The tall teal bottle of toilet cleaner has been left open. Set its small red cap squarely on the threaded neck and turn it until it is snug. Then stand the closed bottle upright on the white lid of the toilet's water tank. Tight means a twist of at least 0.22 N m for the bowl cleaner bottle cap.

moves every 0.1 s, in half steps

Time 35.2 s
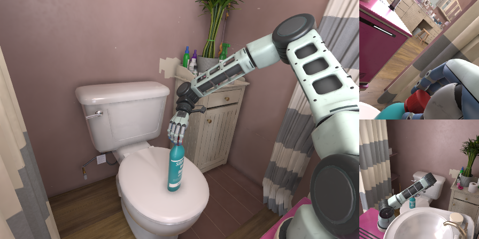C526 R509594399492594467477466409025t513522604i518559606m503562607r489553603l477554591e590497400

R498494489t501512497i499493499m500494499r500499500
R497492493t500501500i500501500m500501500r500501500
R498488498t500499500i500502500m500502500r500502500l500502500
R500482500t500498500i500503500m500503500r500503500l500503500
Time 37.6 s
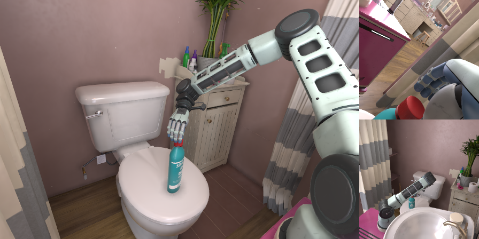C526 R508589397492594466479465409043t513513605i518568605m503568606r490567602l477568592e590494399

Rt500508499i500495499m500497499r500495500l500496500
Rt502523495i500488498m500494498r500495500l500495500
Rt500503500i500495500m500495500r500496500l500495500
Rt499495501m500496501r500496500
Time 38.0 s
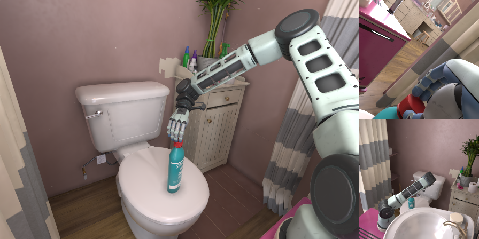C526 R508589397492594466479465409022t514525603i518559605m503561605r490560602l476562592e590494399

Ri500498501m500496501
Rt500509498i500496499m500499499
Rt502526492i500489497m500496498
Rt503529490i499488496m500495498r500496500l500496500
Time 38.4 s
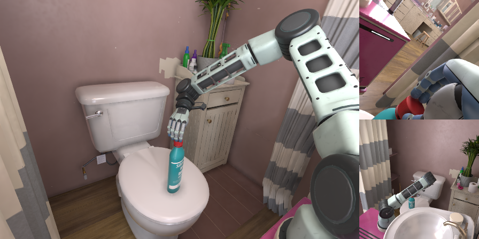C526 R508589397492594466479465409020t513524604i518557605m503558604r490557602l476559592e590494399

R498506498t504532485i499482494m500492498
R498514498
R500522500t502515492i500485495m500496499
R502528500t501509496i500488497m500497500
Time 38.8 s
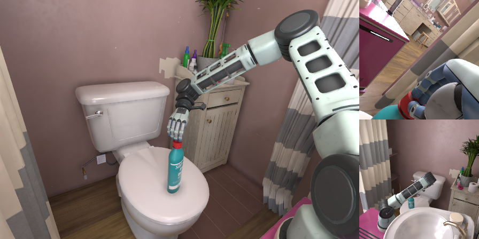C526 R508589397492593465479464409007t514537600i517557605m503557604r490554602l476556592e590495399

R502530500t500503499i500491498m500498500
R502530500t499500501m500496501r500498500l500497500
Rt499494502i500494499m500498501
R501530496506500499500t499494502
